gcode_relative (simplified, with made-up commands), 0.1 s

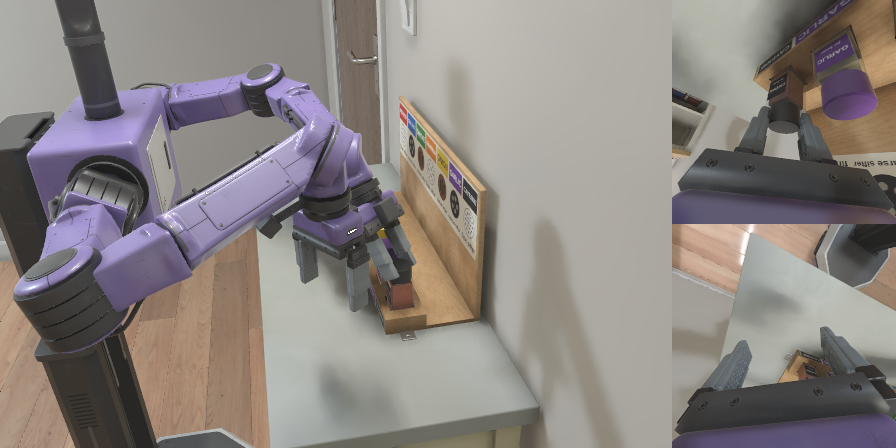R 399 -371 173, 0 0 -100, -58 82 0, 94. L 524 -239 106, 35 -40 -85, 76 65 0, 40. Base. Camera 341 -1088 660, 9 88 -47, 99 -13 -7

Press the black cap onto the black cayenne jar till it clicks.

T2 G91 G1 X0.2 Y-0.1 Z5.9 A0.0 B0.0 C0.0 S30.0
